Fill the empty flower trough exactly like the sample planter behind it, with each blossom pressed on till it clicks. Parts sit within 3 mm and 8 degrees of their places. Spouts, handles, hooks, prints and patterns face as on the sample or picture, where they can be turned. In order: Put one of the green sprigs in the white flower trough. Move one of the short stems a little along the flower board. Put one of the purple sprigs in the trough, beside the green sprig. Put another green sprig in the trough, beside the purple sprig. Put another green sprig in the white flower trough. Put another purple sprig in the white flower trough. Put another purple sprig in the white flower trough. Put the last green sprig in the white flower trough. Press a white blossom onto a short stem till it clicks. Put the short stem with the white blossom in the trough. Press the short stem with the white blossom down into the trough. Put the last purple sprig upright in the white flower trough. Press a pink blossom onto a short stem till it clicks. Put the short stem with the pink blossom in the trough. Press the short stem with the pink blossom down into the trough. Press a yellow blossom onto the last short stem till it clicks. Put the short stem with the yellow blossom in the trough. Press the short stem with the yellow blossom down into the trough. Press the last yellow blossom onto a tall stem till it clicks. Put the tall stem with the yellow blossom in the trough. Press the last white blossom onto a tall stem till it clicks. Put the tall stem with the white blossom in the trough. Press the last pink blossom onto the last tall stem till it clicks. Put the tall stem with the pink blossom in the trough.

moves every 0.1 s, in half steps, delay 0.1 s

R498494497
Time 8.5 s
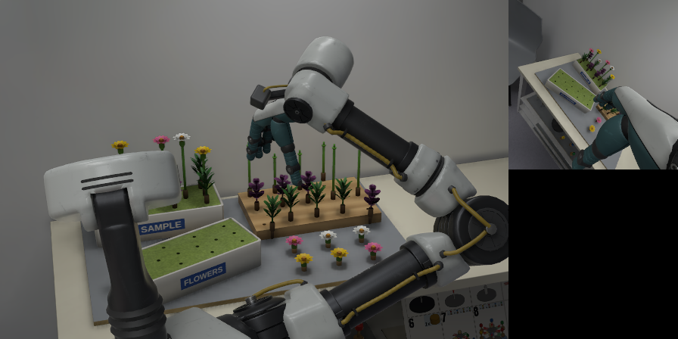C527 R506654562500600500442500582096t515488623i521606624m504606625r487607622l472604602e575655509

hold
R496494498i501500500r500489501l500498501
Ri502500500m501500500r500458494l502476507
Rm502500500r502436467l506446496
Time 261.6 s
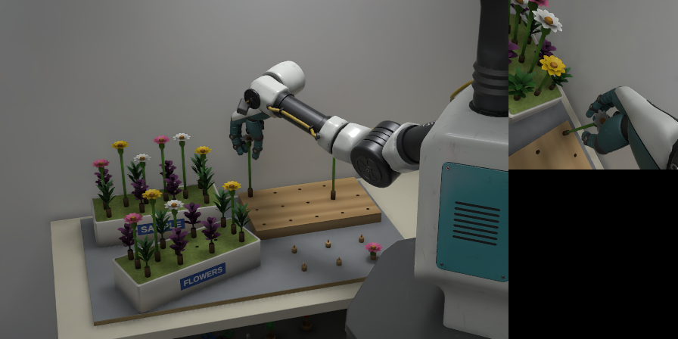C527 R493707684503600505430498571024t516527625i524566625m506566626r490540566l478539559e557669601

Rt500506500i500494500m500494500
R502496496t500506500i500494500m500494500
Rt500505500i500494500m500494500
Rt500505500i500494500m500494500
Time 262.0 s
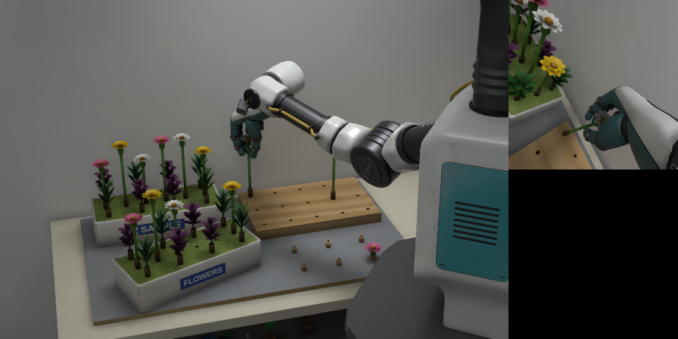C527 R493707684503600505430498571010t515534625i524559626m506559626r490540566l478539559e557669601

Rt500506500i500494500m500494500
Rt500502499i499498499m500499499
Rt501507497i499496498m500498498r500500499
Rt502512495i498494497m500497497r500500497l501500497
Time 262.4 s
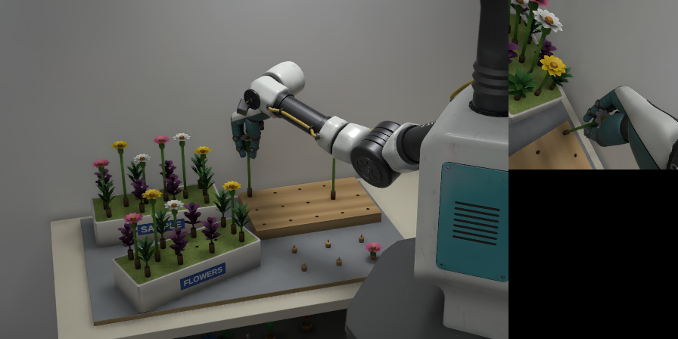C527 R493707684503600505430498571003t514536625i525556627m506552626r490540566l478539559e557670601

Rt502512496i499495498
Rt501509497r500500497
Rr500500497l501500498
Rl500500498
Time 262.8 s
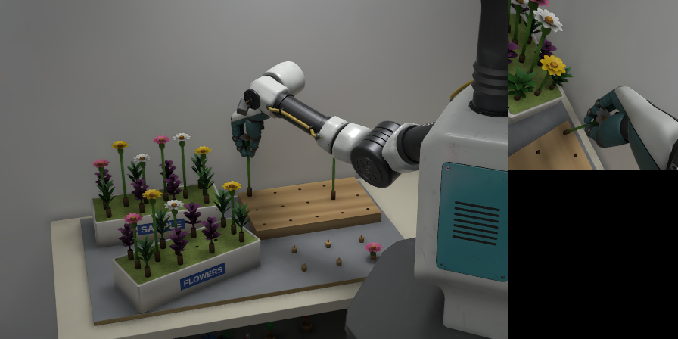C527 R493707684503600505430498571000t515541623i524553625m506550623r490540563l479539556e557670601

Rr500500497l500500498
R500494497r500500497l500500498
R500484497
R500468497r500501498l500501498
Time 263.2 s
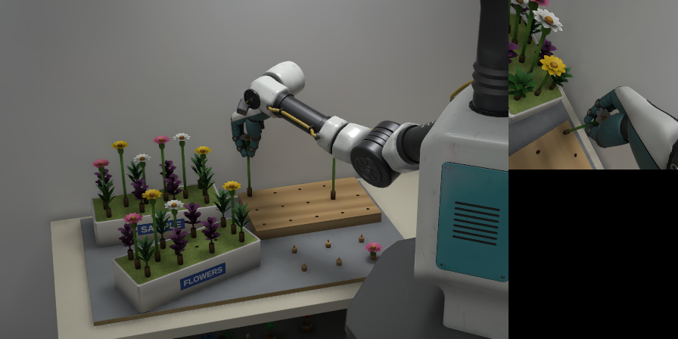C527 R493707684503600505430499571000t515541623i524553625m506550623r491540559l479540554e557669601

R500446497500498500500
R500424497498494501500
R499412491500492500500m500499499r499501499l500501499
R493410480501490502500
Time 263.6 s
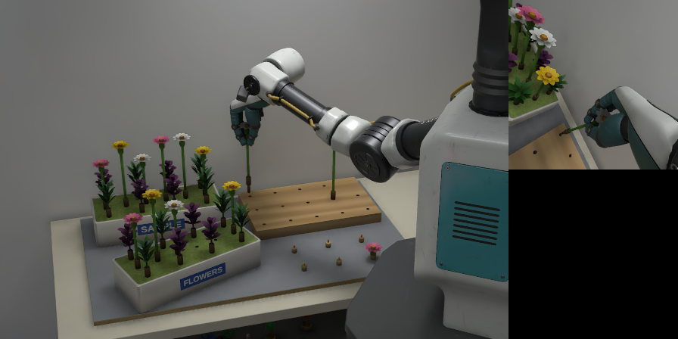C527 R493698684503600505429499570000t515541623i524553625m506550623r491541558l479541552e556667603

R482422461500488500500
R468432439500484500500r500501499
R457446420500482500500
R453458408500482500500
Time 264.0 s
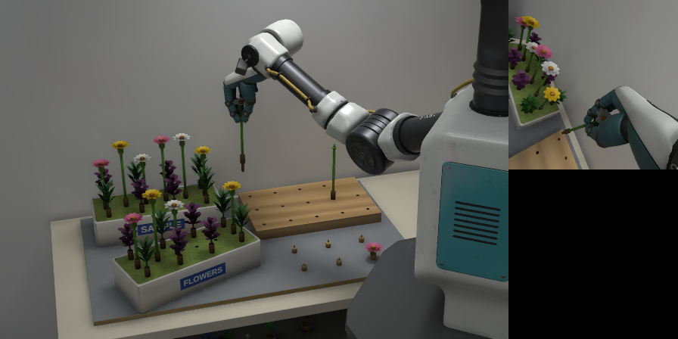C527 R489682677502600505423498563000t515541623i524553625m506549622r490542557l478541551e554665603

R455464404499480498500
R460464398499478498500
R469464394500478500500
R478466392498480501500
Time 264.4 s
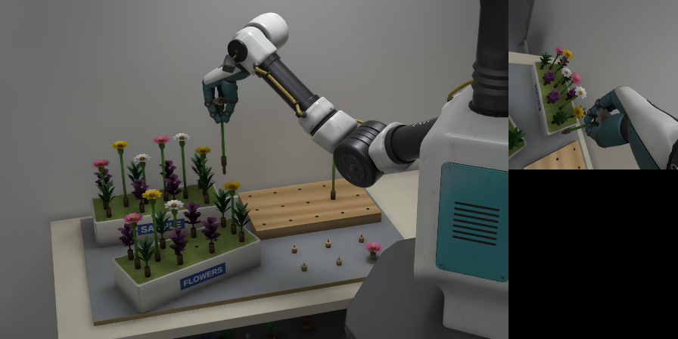C527 R480674658502600506415498552000t515541623i524553625m506549622r490542556l478541551e548668597

R488468392498480501500
R495472392499480498500
R500484401499482498500
R501502413499484498500
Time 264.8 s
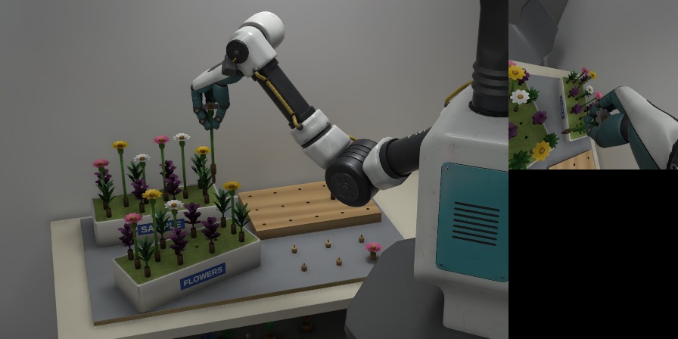C527 R476668637500600506408498539000t515541623i524553625m506549622r490542556l478541551e544673588

R502528434500486500500
R501552457498486501500
R501568477497488500500
R502574489499490498500
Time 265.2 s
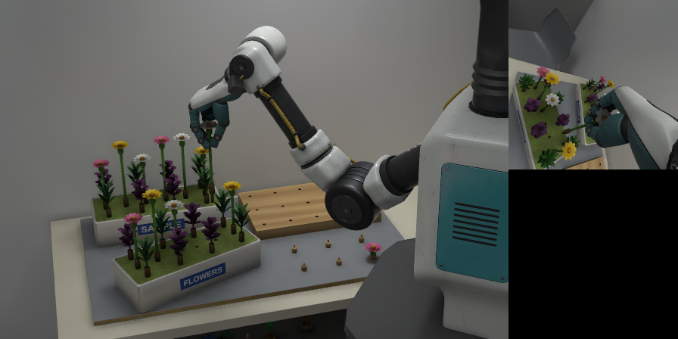C527 R476673623500600506404498529000t515541623i524553625m506549622r490542556l478541551e544680580

R501566494500492500500
R500548497t502507498m499498499r500501499
R500526497501496502500
R500508497
